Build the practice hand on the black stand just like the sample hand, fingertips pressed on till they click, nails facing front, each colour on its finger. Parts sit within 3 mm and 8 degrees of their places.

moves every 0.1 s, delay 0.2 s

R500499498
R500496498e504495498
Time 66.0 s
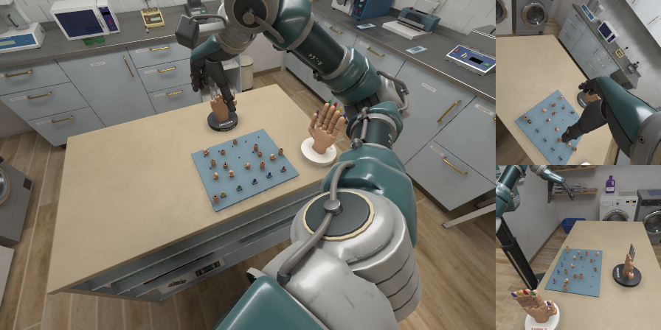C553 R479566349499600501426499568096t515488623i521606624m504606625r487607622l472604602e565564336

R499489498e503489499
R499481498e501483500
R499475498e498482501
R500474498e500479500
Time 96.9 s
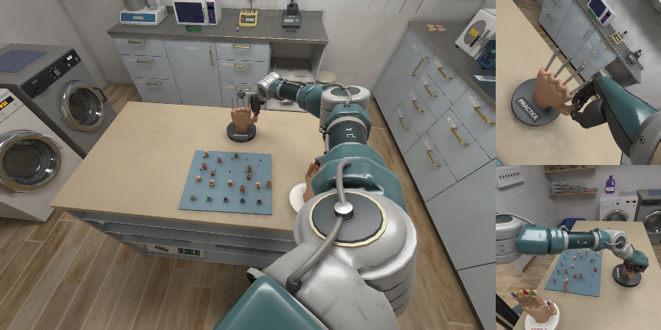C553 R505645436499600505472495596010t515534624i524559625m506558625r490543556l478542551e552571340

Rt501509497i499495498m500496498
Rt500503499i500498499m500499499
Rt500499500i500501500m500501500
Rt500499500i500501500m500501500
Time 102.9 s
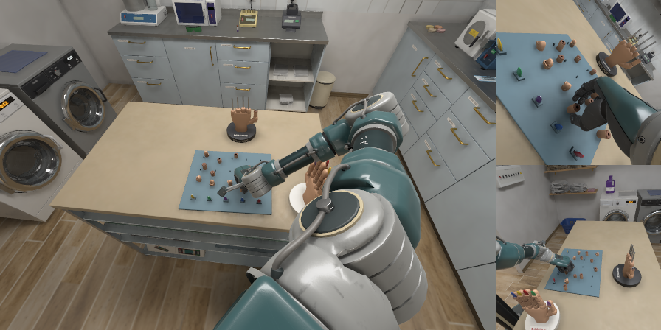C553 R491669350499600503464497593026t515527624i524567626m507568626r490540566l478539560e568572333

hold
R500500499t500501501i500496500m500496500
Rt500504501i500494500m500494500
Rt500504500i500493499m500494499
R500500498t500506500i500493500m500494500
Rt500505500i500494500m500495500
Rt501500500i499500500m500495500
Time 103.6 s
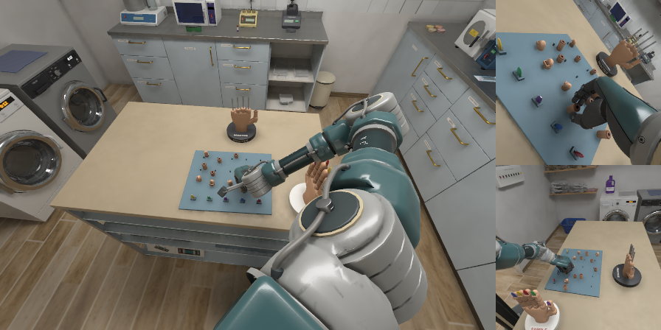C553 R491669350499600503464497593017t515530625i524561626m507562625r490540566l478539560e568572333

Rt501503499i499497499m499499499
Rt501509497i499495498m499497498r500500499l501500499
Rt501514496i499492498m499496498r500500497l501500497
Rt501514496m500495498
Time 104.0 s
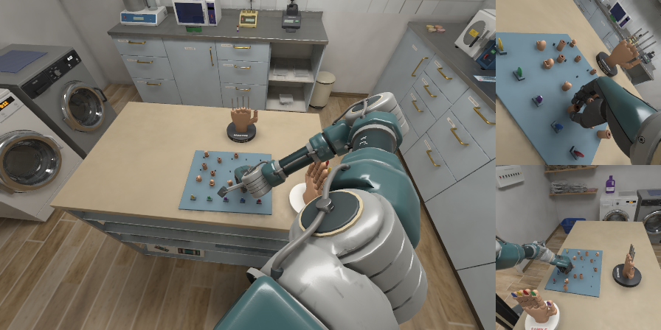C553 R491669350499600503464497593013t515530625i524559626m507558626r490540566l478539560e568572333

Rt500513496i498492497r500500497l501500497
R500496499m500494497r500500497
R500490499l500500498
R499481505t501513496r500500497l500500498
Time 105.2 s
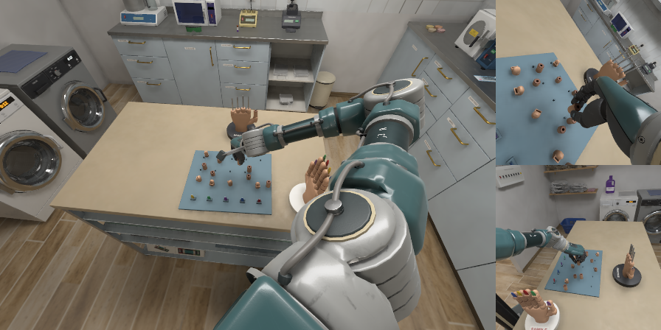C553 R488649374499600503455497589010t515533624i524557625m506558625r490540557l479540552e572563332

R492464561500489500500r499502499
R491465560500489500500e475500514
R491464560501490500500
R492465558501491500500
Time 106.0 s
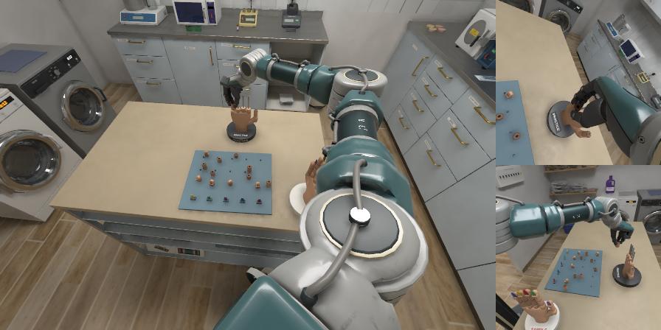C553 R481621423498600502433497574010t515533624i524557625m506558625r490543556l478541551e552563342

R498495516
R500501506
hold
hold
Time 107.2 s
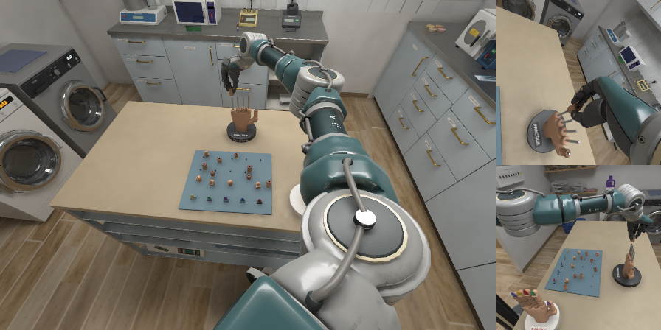C553 R479617437497600503430496571010t514533624i524557625m506558625r490543556l478542551e535564345

R500499496
hold
hold
hold
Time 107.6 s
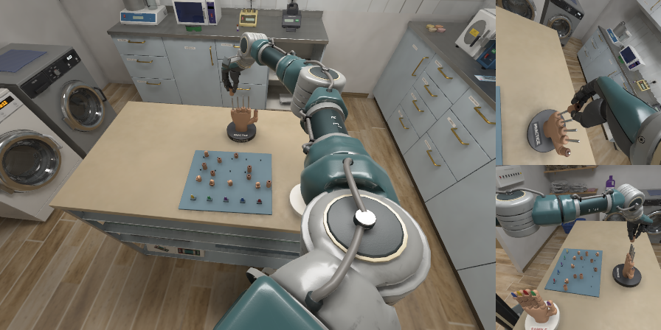C553 R479616437497600503430496571010t514533624i524557625m506558625r490543556l478542551e536564345

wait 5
R500502497501500499500
R500505498502500498500
R500507497
R499507497
R500509497
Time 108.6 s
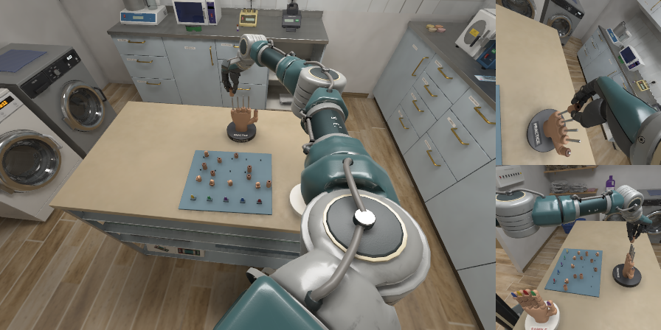C553 R479618437499600504430496571010t514533624i524557625m506558625r490543556l478542551e536564345

R500512497
R500518497
R501524498
R500527498
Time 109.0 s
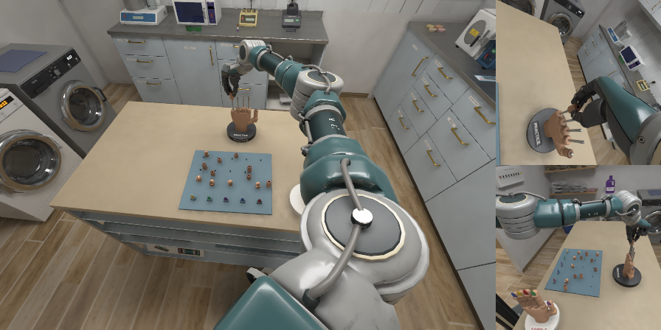C553 R479623437499600504430496571010t514533624i524557625m506558625r490543556l478542551e535567345

R500526497
R500519497
R500512497
R500504497
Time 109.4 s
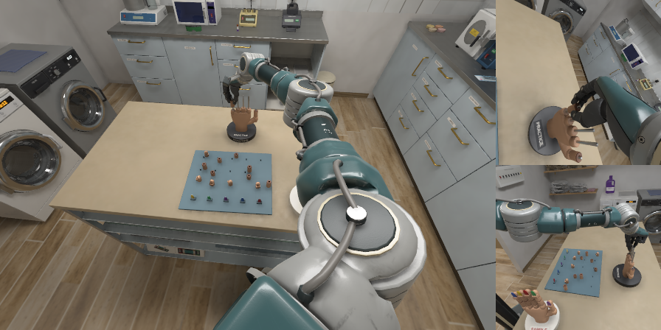C553 R479633437499600504430496571010t514533624i524557625m506558625r490543556l478542551e532571345

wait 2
Rt501511497i499495499m500495498
R500497497t500504499i500498499m500498499
Rt500499500i500501500m500501500
Rt500499500
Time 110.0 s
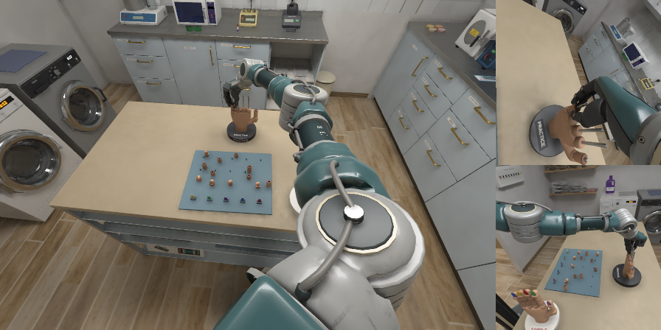C553 R479636437499600504430496571010t514533624i524557626m506558625r490543556l478542551e530573345

Rt500499500i500502500m500502500
Rt500498500i500503500m500503500
Rt500495500i500507500m500507500r500499501l500499501
Rt501494500i499508500m500507500r500499502l501498504
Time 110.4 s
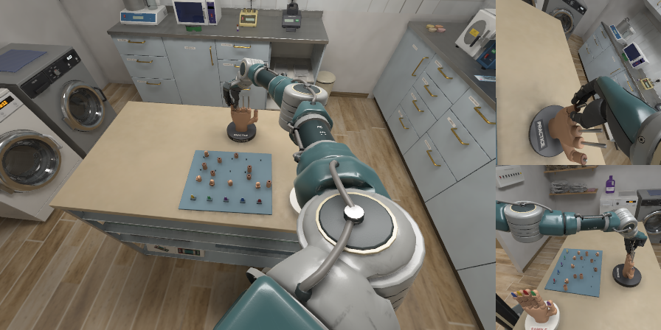C553 R479636437499600504430496571015t514530625i524559626m506560625r490543556l478542551e530573344

Rt501497500r500498506l500499503
R501498496t501500500r500499504l501498505
Rl500500503
Rr500498503l500500503
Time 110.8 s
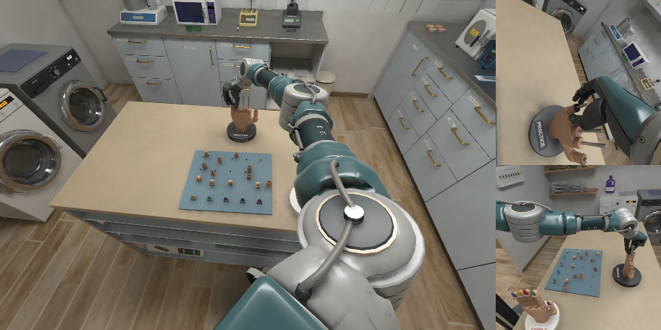C553 R479636437499600504430496571027t515525625i524567626m506567625r490541559l478541554e530572344

Rr500498503l501500502
Rr500499503l501500501
Rl501500501
R500495496r500501501
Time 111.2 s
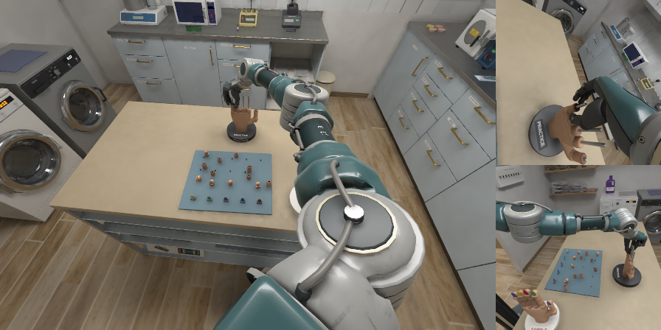C553 R479636437499600504430496571027t515526625i523568626m506567625r490539563l478540558e530572344

R500489495r500501501l500499501
R497484491500501500500r500501501
R493484482500503500500e522487499
R487490471500506500500
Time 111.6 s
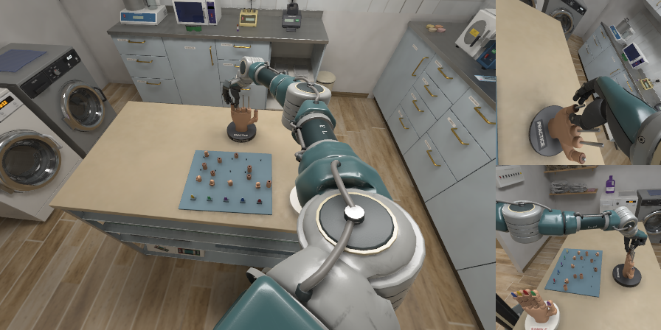C553 R479633436499600504430496571027t515526625i523568626m506567625r490540565l478539559e533571344

R483498462500509500500
R481505461500510500500
R483508467500510500500
R485512469499513500500
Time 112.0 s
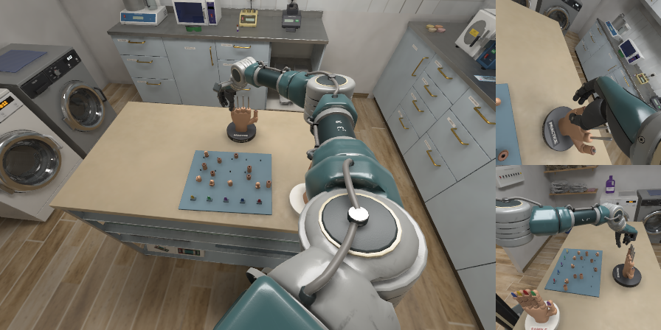C553 R473631425500600505436496577027t515526625i523568626m506567625r490540566l478539559e543567344

R484515466499518500500
R480520458499524500500
R475524451500529501500
R472528446500530501500
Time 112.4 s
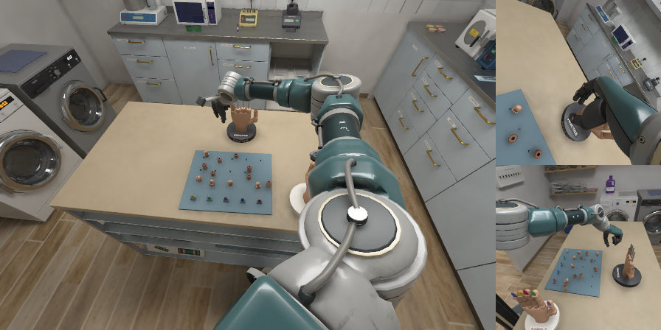C553 R466638410501600504458497591027t515526625i523568626m506567626r490540566l478539559e546568343

R471528446501529501500e467519502
R474527449500525500500
R477525455500521500500
R482524463500516500500
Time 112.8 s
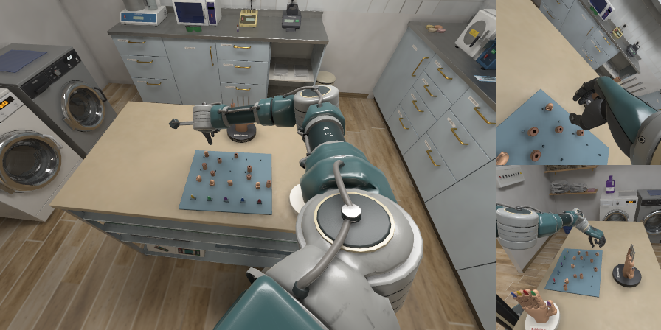C553 R455649390500600504495496600027t515526625i523568626m506567626r490540566l478539559e535575344

R487522471500510500500
R491519481
R495515489
R498509495
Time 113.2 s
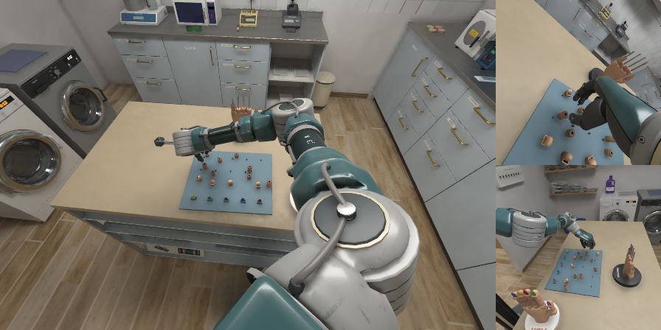C553 R450658378500600503511497599027t515526625i523568626m506567625r490540566l478539559e526582342

R500504497
hold
hold
hold
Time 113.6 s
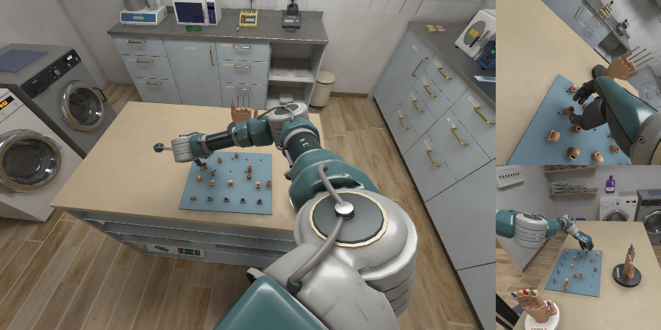C553 R449661377500600503511497599027t515526625i523568626m506567625r490540566l478539559e525584342

hold
hold
R500499501
hold
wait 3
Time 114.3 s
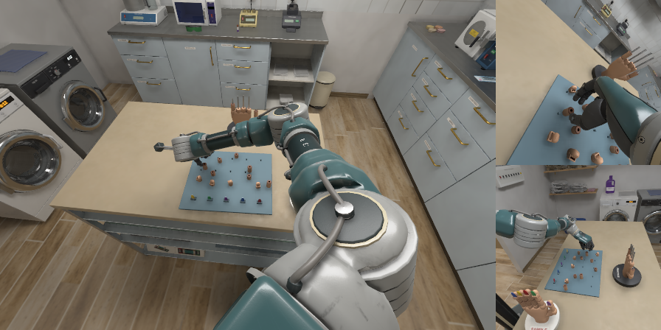C553 R449661377500600503511497599027t515526625i523568626m506567625r490540566l478539559e525584342

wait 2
R501503499500501500500
R502508499
R503514498501501500500
R503517498
R502516498e495505498
R500510499
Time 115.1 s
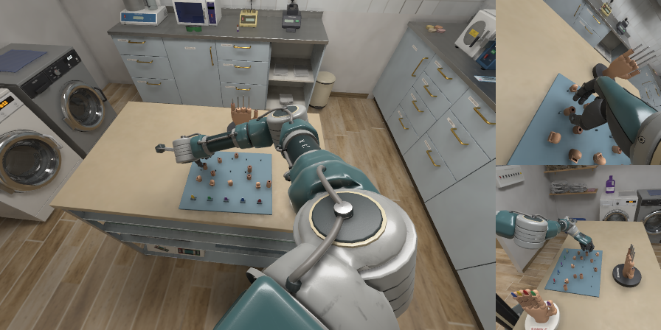C553 R450664378500600503512497599027t515526625i523568626m506567626r490540566l478539559e525585341

hold
hold
hold
R501500499t500504500i500497500m500497500
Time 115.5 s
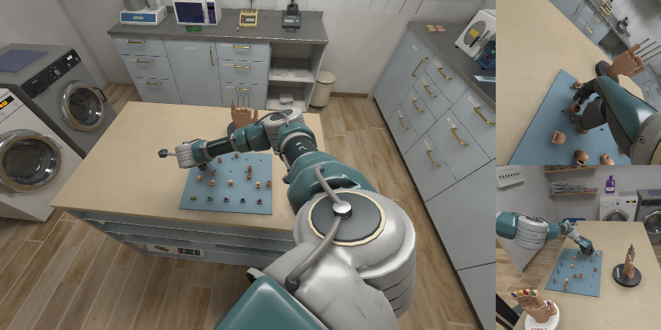C553 R450669377500600504512496599027t515526625i523568626m506567626r490540566l478539559e523587340

Rt500506500i500494500m500495500
Rt500506500m500494500
Rt500506500i500494500m500494500
Rt500506500i500494500m500494500
Rt500501500i500496500m500494500
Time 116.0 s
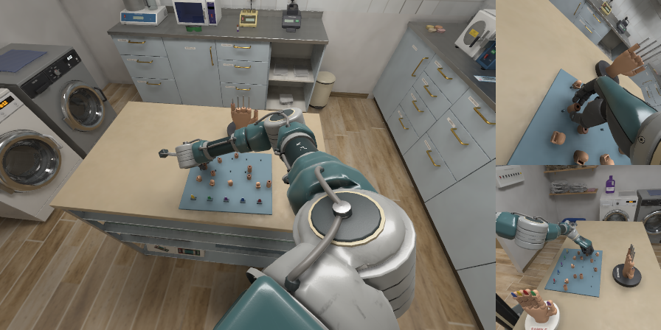C553 R450669378500600504512496599015t515532625i523562626m506562626r490540566l478539559e523587340

R500500498t500505498i500498499m500498499
R500500498t501512496i499496498m500497497r500500498l501500498
Rt502518494i499494497m499495496r500500497
Rt502516495m499494497r500500497l501501497
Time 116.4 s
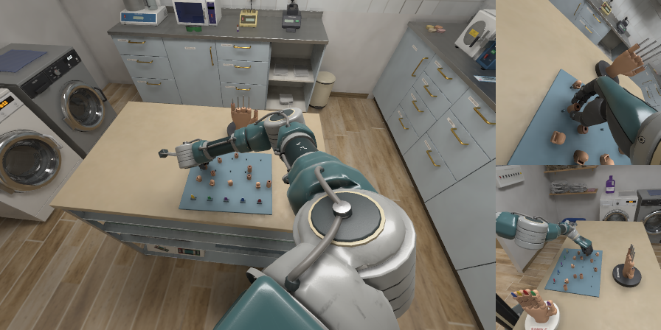C553 R450669377500600504512496599012t515533625i524560626m506559626r490540566l478539559e523587340

Ri498492497m500493497r500500497
R500496499r500500497l501500498
R500491499r500500497l500500498
R502483502
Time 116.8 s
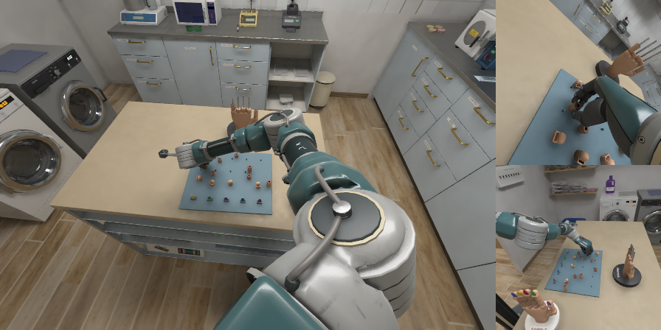C553 R450669377500600504512496599010t515535624i524560625m506559625r490540562l479540556e523587340

R506476507t501514495r500501497l500500498
R512469517
R519465529r500501498l500501498
R523461537e521478506
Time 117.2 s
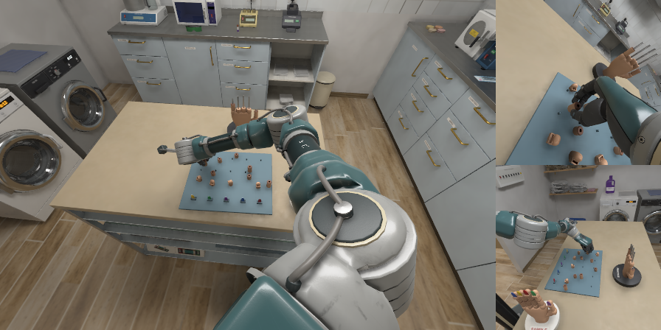C553 R452662380500600504512496599010t515535624i524560625m507559625r490541559l479540554e527583342

R526461541e519475506
R526461543r500501499l500501499e518478504
R527461543e515482503
R527461543500501500500e512484502
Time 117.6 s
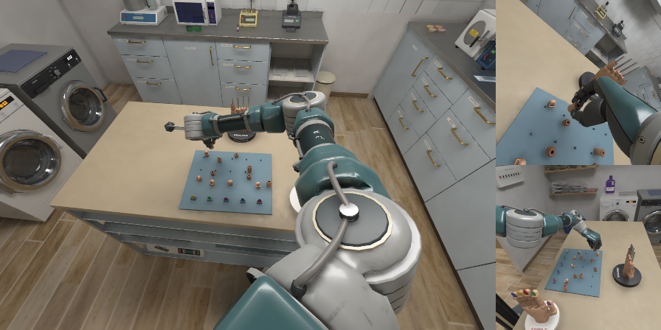C553 R459649393501600504512496599010t515535624i524560625m507559625r490541557l478541552e534576344

R527460543r499501499
R527461543
R527461543
R525464540500500500500
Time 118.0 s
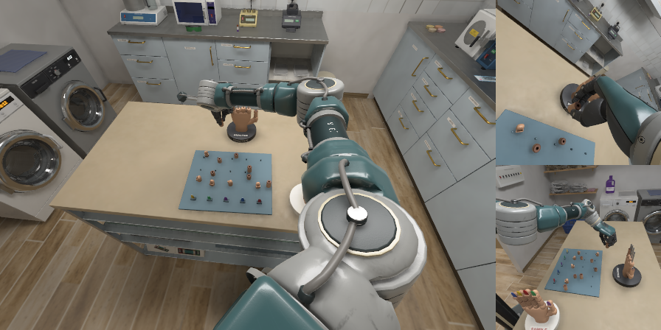C553 R470633411501600504513496599010t515535624i524560625m507559625r490542556l478542551e539568344

R522467535
R519473529
R515479524
R512488517
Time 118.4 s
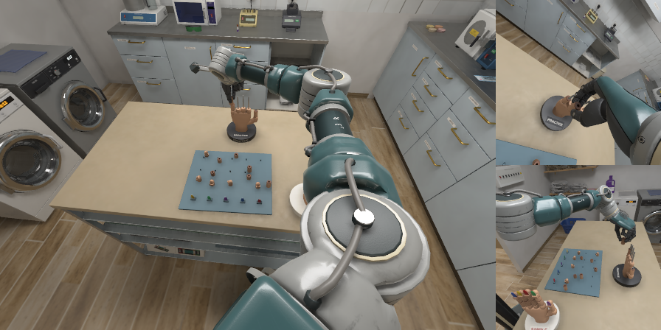C553 R481618430501600503513497599010t515535624i524560625m507559625r490543556l478542551e539563345

R507496510
R504500504
hold
hold
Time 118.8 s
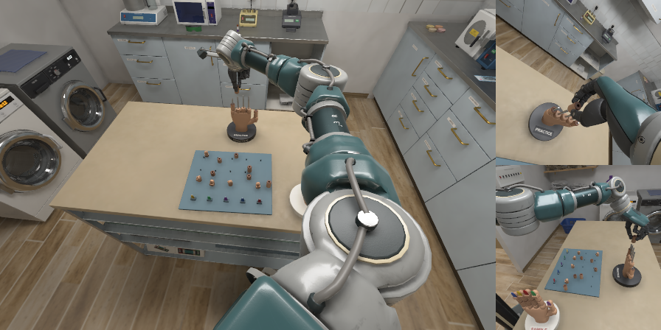C553 R485614437501600503513497599010t515535624i524560625m507559625r490543556l478542551e537562346

hold
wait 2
R500500497
hold
hold
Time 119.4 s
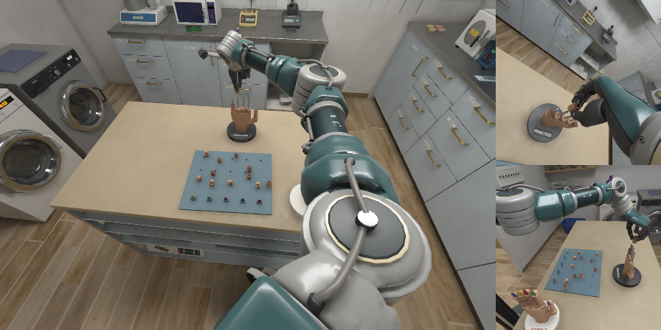C553 R485614437501600504513496599010t515535624i524560625m507559625r490543556l478542551e536563346

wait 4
R501502495
R501505494501500501500
R501507494
R501508497e498502500
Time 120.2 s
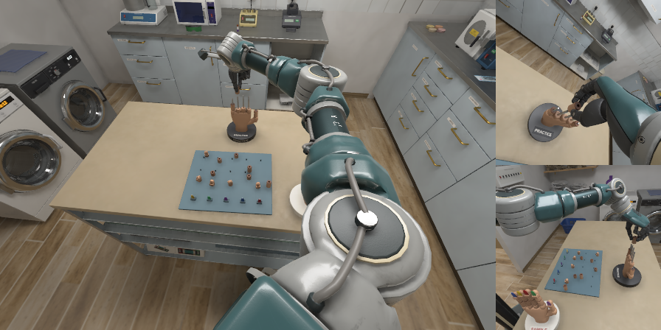C553 R485615437501600504513496599010t515535624i524560625m507559625r490543556l478542551e537563345

R500510498e495500501
R499513498500500499500e492504501
R499515498499500494500e484507501
R498518498499500488500e473508502
